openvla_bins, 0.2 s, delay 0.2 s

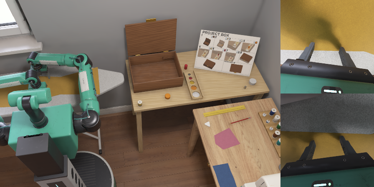R -712 -116 1988, 3 58 82, 99 -14 6, 69. L -683 14 1888, 3 57 82, 99 -14 7, 70. Base. Camera 2430, -3 -58 -82

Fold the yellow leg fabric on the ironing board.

128 128 128 128 128 128 160 128 128 129 128 128 128 162 128 128 128
